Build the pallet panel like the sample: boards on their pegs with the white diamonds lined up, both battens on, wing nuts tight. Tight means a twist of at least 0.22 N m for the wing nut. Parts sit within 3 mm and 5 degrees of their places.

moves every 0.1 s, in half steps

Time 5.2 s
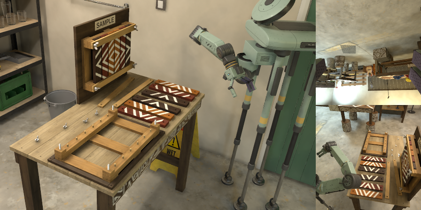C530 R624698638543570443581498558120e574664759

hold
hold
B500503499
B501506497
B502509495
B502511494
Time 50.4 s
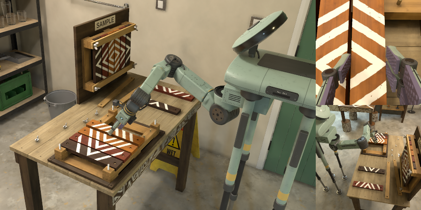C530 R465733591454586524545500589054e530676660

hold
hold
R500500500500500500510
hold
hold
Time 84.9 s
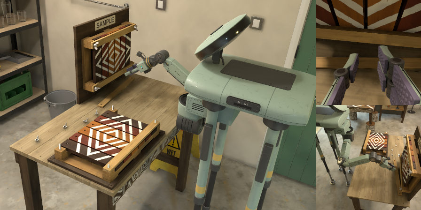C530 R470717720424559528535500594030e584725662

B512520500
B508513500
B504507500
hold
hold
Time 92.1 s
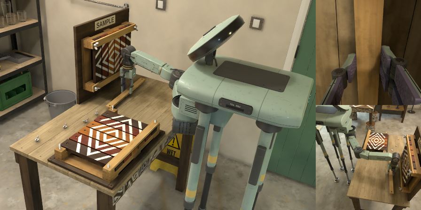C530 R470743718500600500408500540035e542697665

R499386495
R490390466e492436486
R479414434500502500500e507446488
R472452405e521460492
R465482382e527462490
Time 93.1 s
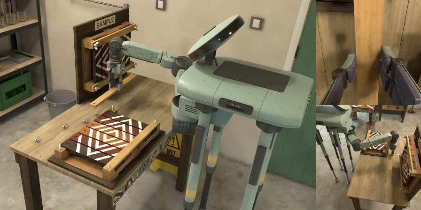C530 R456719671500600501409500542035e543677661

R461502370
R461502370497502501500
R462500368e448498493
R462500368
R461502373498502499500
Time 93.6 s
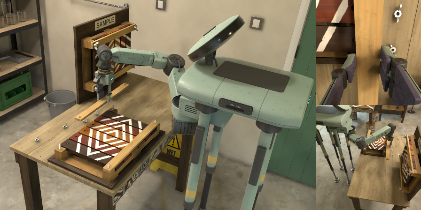C530 R445719637500600501410500544035e531674658

R461500373
R463500374499502502500
R464506376
R467516390
R477528421e442520484
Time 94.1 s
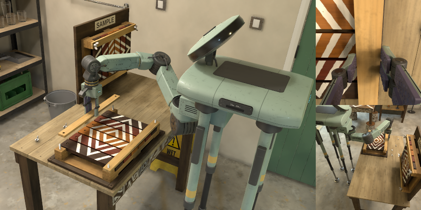C530 R435720604500600501411500545035e512670651

R488536458e461542500
R495526485e481534505
Re495510501
R500498500500502500500
hold
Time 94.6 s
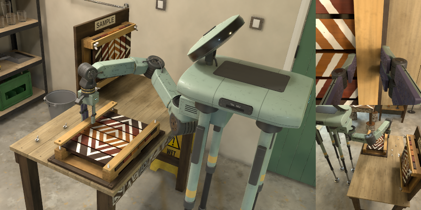C530 R434725598500600500411500545035e507675651

hold
R500502500
R499504502
R499512502
R500518500
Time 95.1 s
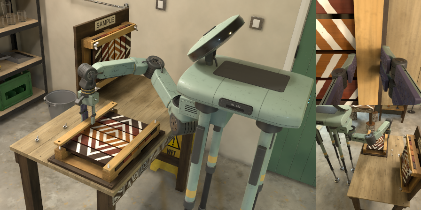C530 R433727599500600500411500546035e506676651

R500522500
R500522500
R500522500
R500520500
R500512500
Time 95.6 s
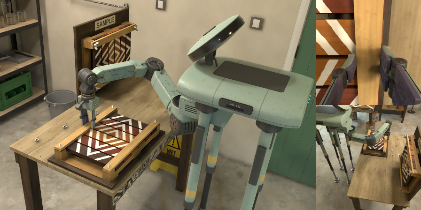C530 R433733599500600500411500546035e506679652

R500504500
hold
hold
R500502500500500500511
hold
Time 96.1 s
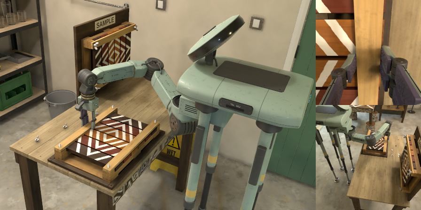C530 R433733599500600500411500546039e506679652

hold
hold
hold
hold
R499480502500500500496
R492462505500498500488
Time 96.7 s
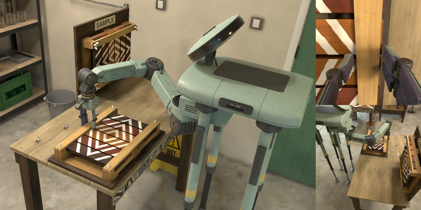C530 R433731599500600500411500546045e506678652

R461462519500490500500
R428478536498482499500
R405498551498478499500
R397510553500476500500
R400518552502474501500
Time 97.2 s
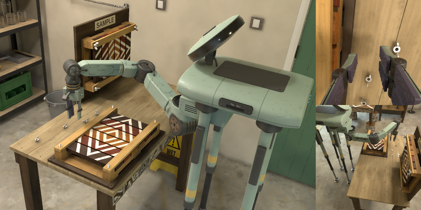C530 R412728610501600499404501529034e495680646

R407526547501476503500
R434532533501484503500
R463530520503492502500
R482520510503496502500
hold
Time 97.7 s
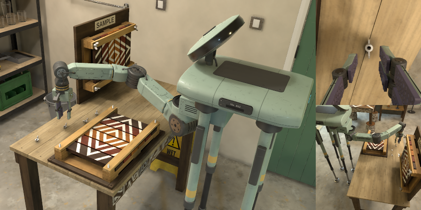C530 R399734617501600500402501518034e485685639

hold
hold
R498518499
R498538499
R500554500
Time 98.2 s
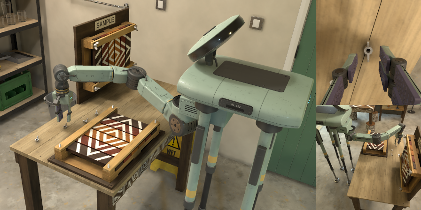C530 R399739617500600500402500518034e486687640

R500558500499502502500
R500548500
R500534500
R500518500
hold
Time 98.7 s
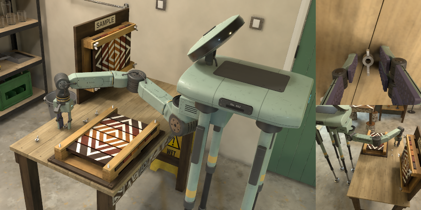C530 R399749617500600500402500519034e486692642

hold
hold
R500500500500500500473
hold
hold
hold
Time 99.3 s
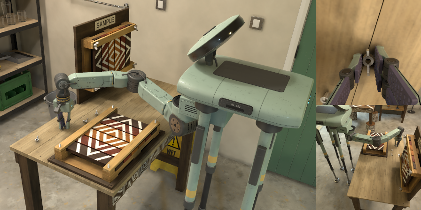C530 R399749617500600500402500519015e486693642

hold
hold
hold
hold
R499484497500498500500
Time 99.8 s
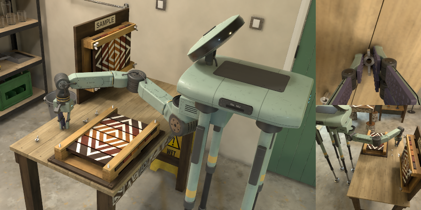C530 R399749617500600500402500519014e486693642

R501460494
R506442466500488500500
R512438424500470500500
R516446391501458498500
R519452374501452498500
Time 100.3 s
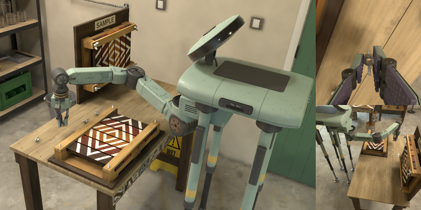C530 R402734599500600500400500495014e484686638

R518460371500452500500
R518462371498452499500
R519464374498450499500
R518466378498452499500
R516472394500460500500
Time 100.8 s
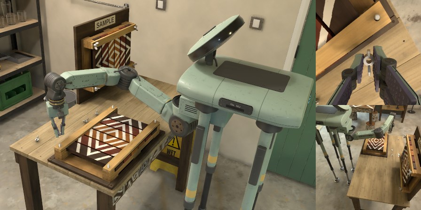C530 R406724565500600500412500452014e474681625

R512478421500470500500
R506488455498482499500
R502494480
hold
hold
hold
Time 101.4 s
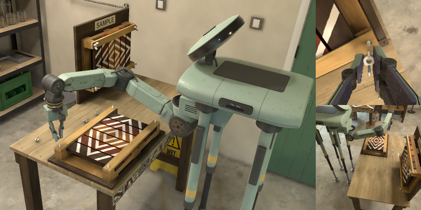C530 R408722556500600500418500443014e471679618

R506508494
R513516487
R512518484
R510516487
R505516491
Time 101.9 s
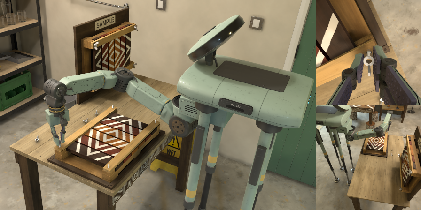C530 R410726553500600500418500442014e470681618

R502516497
R500516500
R500516500500504500500
R500510500500522500500
R500504500500546500500
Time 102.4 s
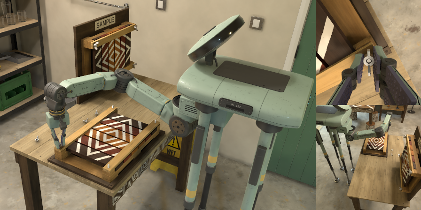C530 R410729553500600499412500452014e470682619

R502504501500570500500
R502504501500582500500
R502504501500586500500
R501504498500586500500
R501504498500572500500
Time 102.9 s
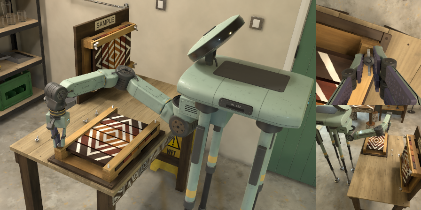C530 R410729553500600500403500523014e472678619

R502504501500556500500
R502504501500532500500
hold
R502504501501502498500
hold
hold
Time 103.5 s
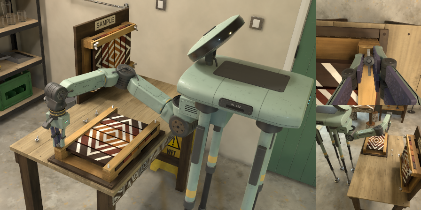C530 R410729553499600500409500542014e472677619

R502504501500500500526
hold
hold
R500500500
hold
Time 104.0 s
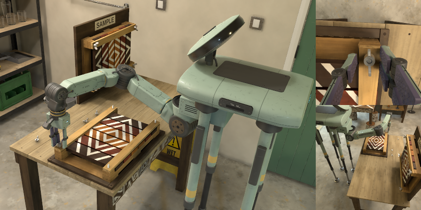C530 R410730553499600500409500542040e472677619

hold
R497498498
R482498483
R465498473
R455500483501500498500
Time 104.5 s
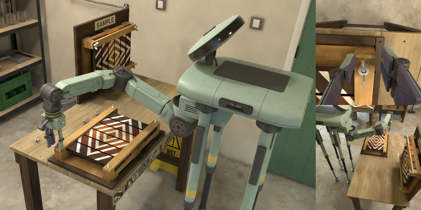C530 R405729549500600500409500542040e469677614

R451500504
R460500525
R469500540
R492500549
R514500548
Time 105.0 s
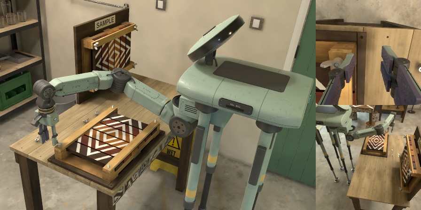C530 R399729557500600500409501542040e468679612

R532500537
R543500525
R549500503
R546500481
R528500461
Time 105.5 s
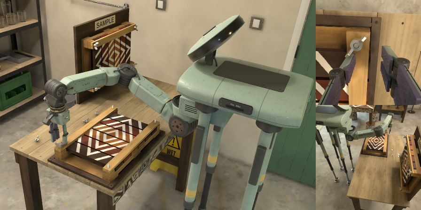C530 R409729559500600500409500542040e474677622

R506500450
R488500449
R475500455500500500500
R461500475
R452500499
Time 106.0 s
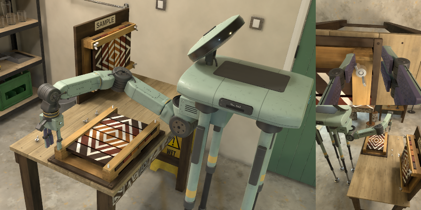C530 R404729549500600500409500542041e469677612

R453500521
R465500535
R488500544
R509500547
R527500541
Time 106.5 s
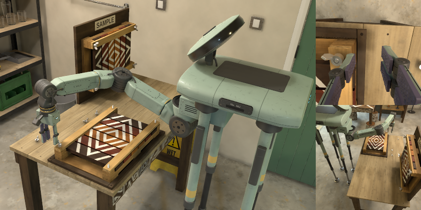C530 R400729559500600500409500542040e469678614

R538500534
R548500510
R548500486
R532500465
R514500453
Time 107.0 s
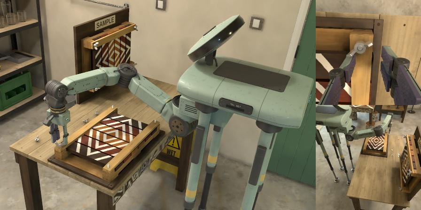C530 R410729557499600500409499542040e474677621

R495500449
R481500454
R464500470
R452500490
R451500513
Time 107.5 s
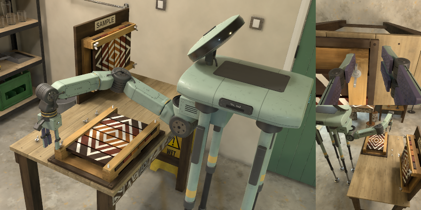C530 R402729550500600500409500542041e468678611

R459500529
R480500542
R505500547
R524500546
R534500541
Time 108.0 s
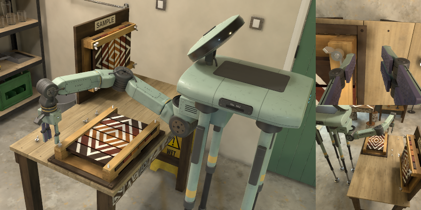C530 R401729561500600500409500542040e470678616

R544500516
R549500492
R539500469
R523498458
R502500450
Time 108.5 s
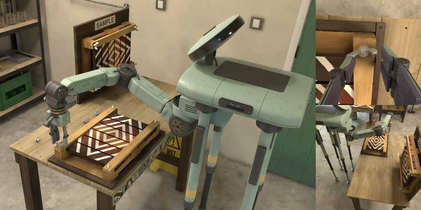C530 R410729555500600500409499542040e473676620

R483500453
R467500465
R456500481
R450500506
R455500525
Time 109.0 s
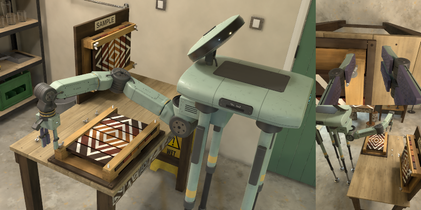C530 R400729551501600500409500542041e467678610

R474500540
R500502547
R517500550
R527500544
R541500522
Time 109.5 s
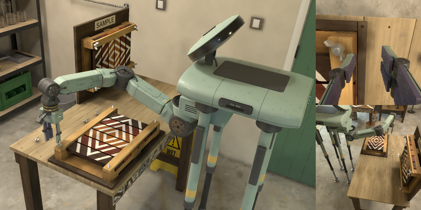C530 R402729562500600500409500542040e471678618

R549500496
R540500472
R526500464
R513500473
hold
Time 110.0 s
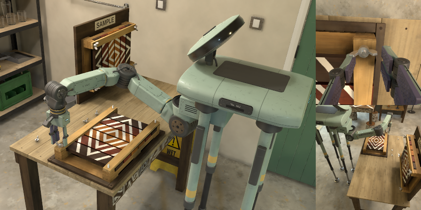C530 R410729556500600500409500542040e473676620

hold
hold
R497472501
R491450507500498500494
R457466533500486500500
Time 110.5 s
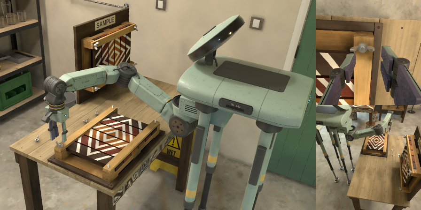C530 R408723557500600500408500540038e473674619

R419496563500474500500
R398526579500470500500
R398538579500468500500
R403540575502470501500
R408542573501472503500
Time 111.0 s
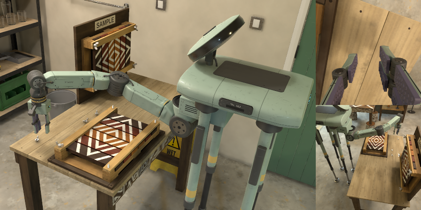C530 R382730577501600499401501514034e466682611

R427534557501478503500
R448524541501484503500
R474510520503490502500
hold
hold
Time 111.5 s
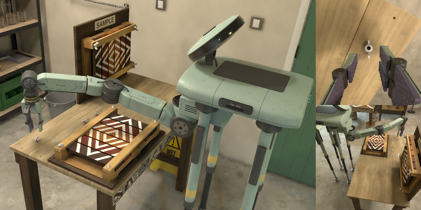C530 R373734585500600500400500503034e461687600

hold
R498520499
R500540500499502502500
R500556500
R499558502
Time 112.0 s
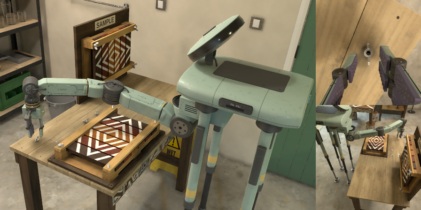C530 R373743585500600500400500504034e461690604

R498548499
R500536500
R500518500
hold
R500500500
hold
R500500500500500500473
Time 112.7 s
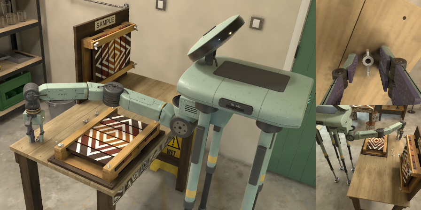C530 R373749585499600500400500504034e461694606

hold
hold
hold
hold
hold
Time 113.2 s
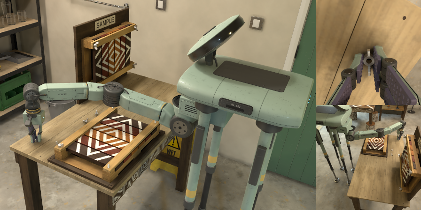C530 R373749585500600500400500504015e461694606

hold
hold
R500496500
R500472500
R504442498
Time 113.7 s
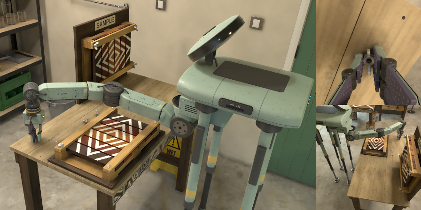C530 R373747585499600500400500504014e461693605

R516412489500496500500
R534394478500492500500
R561402464501488498500
R586420449501484498500
R602452437499480497500
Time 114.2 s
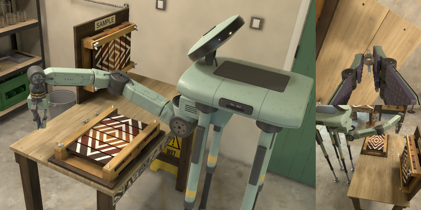C530 R385723577499600501400499496014e467680612

R612472432499476497500
R615488431499476497500
R614496428498476496500
R617500427498476496500
R614502428499478497500
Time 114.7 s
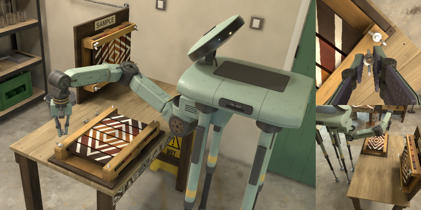C530 R415719558499600501403499474014e476674623

R618502426499476497500
R616500429499476497500
R617502427498476499500
R615504426498476499500
R611506430499478497500
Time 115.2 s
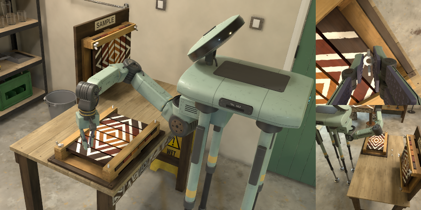C530 R446719539498600501411499454014e478671623

R606508435498478496500e480504472
R581514450498484496500e470528473
R553518466499490497500e474526478
R526512483499494497500e485516486
hold
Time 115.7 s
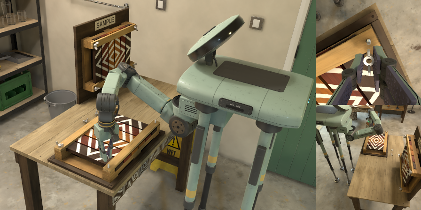C530 R464722528500600500418500443014e472673617

hold
hold
R505508491
R512516484
R513518482
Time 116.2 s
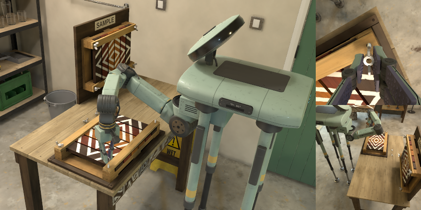C530 R466724526500600500418500443014e471674615

R509514484
R505514491
R502516497
R500518500
R500516500499504502500
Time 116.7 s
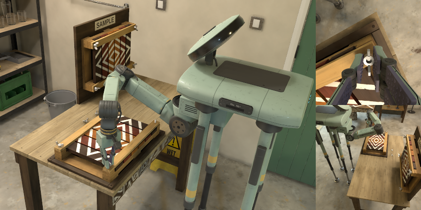C530 R467728524500600500418500443014e470675614

R500508500499524502500
R500504500500546500500e505488499
R500504500500568500500e498504499
R500504500500582500500
R500504500500586500500e498502499
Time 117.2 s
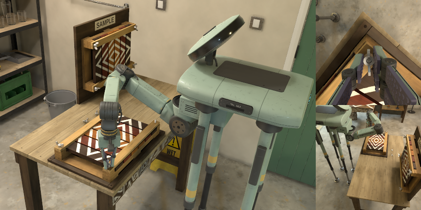C530 R467729524500600500401500486014e471674614

R500504500500586500500e498504496
R500504500500574500500
R502504501500558500500e501498498
R502504501500530500500
hold
